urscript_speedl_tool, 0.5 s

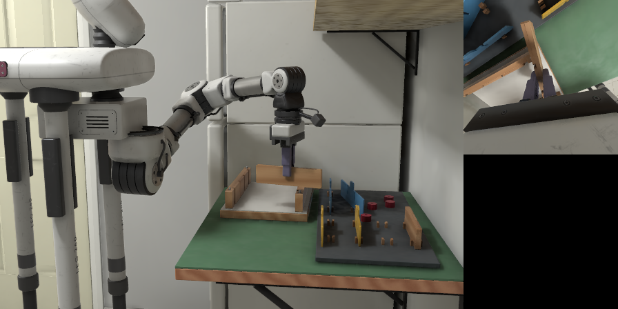R 139 293 1362, 1 100 0, -44 1 -90, 10. Base. Camera 1303, 0 18 98, 100 1 0

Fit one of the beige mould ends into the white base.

speedl(in_tool([-0.119, -0.033, 0.027, 0.00, -0.01, -0.43]), a=5)
rq_move(255)
set_base([0.000, 0.000, 0.000])
